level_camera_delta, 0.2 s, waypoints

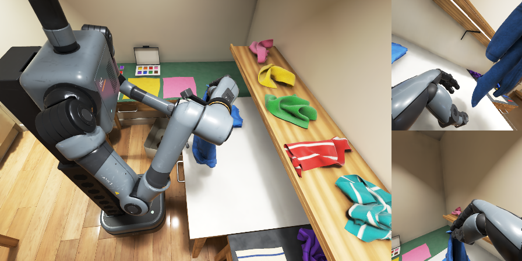R 73 372 488, -25 58 78, 72 -42 55, 0, tips 14 40 124, 24 50 125, 6 53 125, -13 48 121. L 36 824 581, 12 34 -93, -99 0 -13, 56, tips 17 -10 123, 27 -83 124, 6 -83 125, -16 -83 121. Base. Camera 1721, 4 77 64, 100 -5 0

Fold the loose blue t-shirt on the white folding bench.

R500500500499499499500t509539479i498478489m500487493r500500500 L500500470500500500501t500500500i500500500m500500500r500500500 B500500500
